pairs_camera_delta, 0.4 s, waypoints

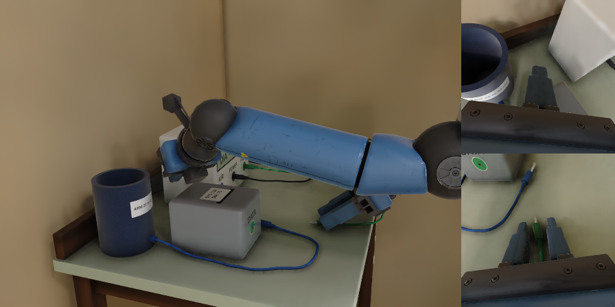R 191 126 904, -80 54 26, 10 -31 95, 28. L -107 37 859, -38 36 86, 87 -18 46, 0. Base. Camera 421, -4 -95 -31

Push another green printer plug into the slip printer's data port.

R: position x=-1 y=+0 z=-2 rotation rx=-0.4 ry=+0.0 rz=-0.3 grip=-28 | L: position x=-1 y=+0 z=+0 | base forward=+0 left=+0 turn_left=+0.0
